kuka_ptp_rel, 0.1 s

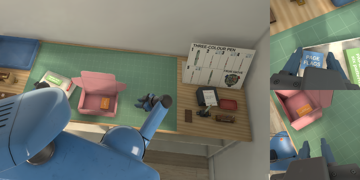R joints 28 9 103 43 -111 -80, 486 -271 155, 24 60 -77, 93 -37 0, 30. L joints 10 11 78 -28 -62 50, 577 398 24, 37 49 -79, 80 -61 0, 62. Torso joints 732. Base. Camera -94 -227 1381, 48 -1 -88, 9 -99 6

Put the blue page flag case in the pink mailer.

L: PTP_REL {A1 0.00, A2 -0.03, A3 0.10, A4 0.02, A5 -0.06, A6 -0.04}
L: GRIP(21.9)
